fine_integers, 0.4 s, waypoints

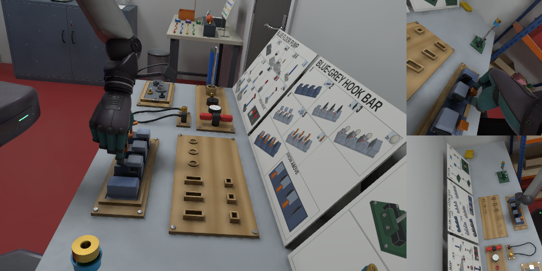R 369 104 53, 0 -2 -100, 21 -98 2, 2, tips 15 34 124, 16 56 126, 6 45 62, -10 43 56, -22 41 51. Camera 626 -427 424, -14 87 -47, 97 21 10
36889,10352,5319,31075,3370,13,175,1477,3379,12407,1598,5594,12582,645,4513,6235,-1034,4325,5564,-2175,4140,5112

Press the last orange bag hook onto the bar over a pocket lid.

36927,10337,5342,31098,3326,-14,1579,1454,2193,12431,1477,7040,12487,645,4513,6433,-1034,4225,5764,-2175,4040,5312
